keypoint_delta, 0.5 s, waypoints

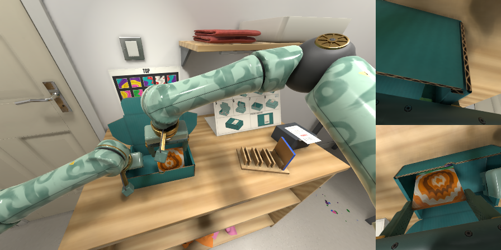R -64 320 294, -5 97 26, -97 1 -23, 95. L -218 424 309, -12 85 52, -97 0 -23, 9. Base. Head -15 36. Camera 445, 0 59 81, 100 0 0

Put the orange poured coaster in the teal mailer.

R497513510497499499505499501 L499505499505497504496497502 B500500500
